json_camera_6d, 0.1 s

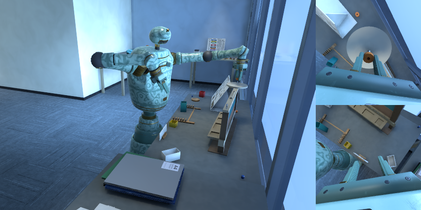R 41 -93 1290, 41 76 51, 45 33 -83, 56. L 638 -213 1699, -2 93 37, 35 35 -87, 28. Base. Camera 744, 2 -94 -35
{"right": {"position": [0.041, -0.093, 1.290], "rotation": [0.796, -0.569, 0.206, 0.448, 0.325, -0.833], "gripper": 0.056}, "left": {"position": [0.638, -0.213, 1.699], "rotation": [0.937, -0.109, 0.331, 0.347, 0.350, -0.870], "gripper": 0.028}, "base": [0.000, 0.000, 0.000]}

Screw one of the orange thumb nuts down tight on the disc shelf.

{"right": {"position": [0.041, -0.093, 1.290], "rotation": [0.796, -0.569, 0.206, 0.448, 0.325, -0.833], "gripper": 0.056}, "left": {"position": [0.638, -0.209, 1.699], "rotation": [0.940, -0.104, 0.324, 0.340, 0.340, -0.877], "gripper": 0.018}, "base": [0.000, 0.000, 0.000]}
